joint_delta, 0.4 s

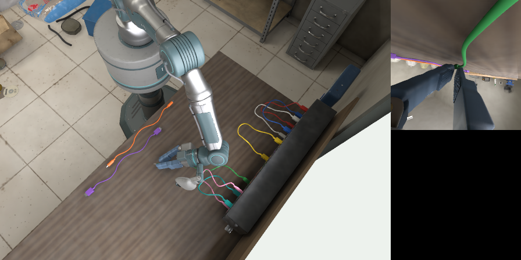R joints 28 69 77 127 -81 -21, 409 -428 28, -74 -50 -46, 49 -86 14, 6. Torso joints 257. Base. Camera 658 -609 1067, -18 34 -92, 87 50 1

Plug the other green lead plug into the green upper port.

R469397611446555481498 B500500500
